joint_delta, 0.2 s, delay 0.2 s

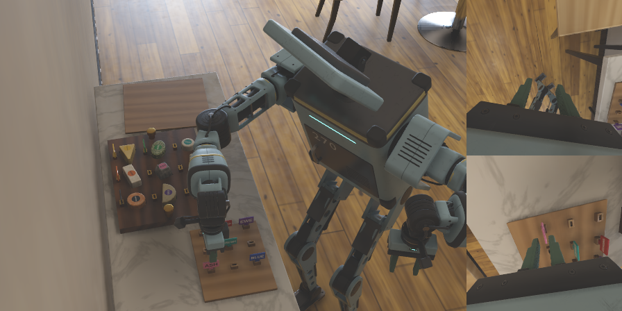R joints 110 6 -83 58 -98 93 84, 605 -35 89, 0 -1 -100, -53 -85 1, 19. L joints -27 92 67 132 102 -101 -98, 328 392 182, 0 0 -100, 59 -81 0, 48. Torso joints 427. Base. Camera 1306 750 1441, -52 -52 -68, -72 70 1

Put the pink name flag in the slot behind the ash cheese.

R494502498500496492500500 B500500500
